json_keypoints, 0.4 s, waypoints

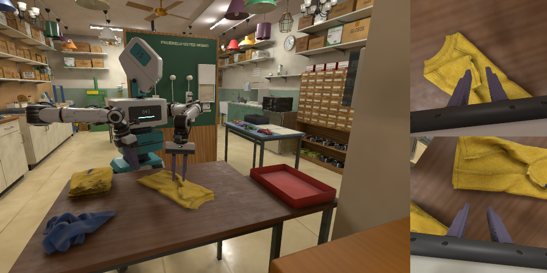R 382 -179 935, -3 24 -97, 99 14 1, 39. L 566 -49 898, 5 -12 -99, -54 -84 8, 33. Base. Camera 1298 -511 1306, -74 63 -24, 64 76 0
{"right": {"points": [385.3, -208.0, 1051.2, 352.6, -183.3, 934.5, 411.5, -175.2, 934.9]}, "left": {"points": [560.3, -35.2, 1017.2, 551.5, -71.8, 900.2, 580.1, -27.0, 896.2]}, "base": [0.0, 0.0, 0.000]}

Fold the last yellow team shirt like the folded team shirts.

{"right": {"points": [362.2, -189.4, 1036.6, 329.8, -167.8, 919.3, 388.7, -159.7, 919.5]}, "left": {"points": [483.7, -14.2, 1012.2, 469.7, -47.7, 894.8, 507.3, -10.0, 891.7]}}
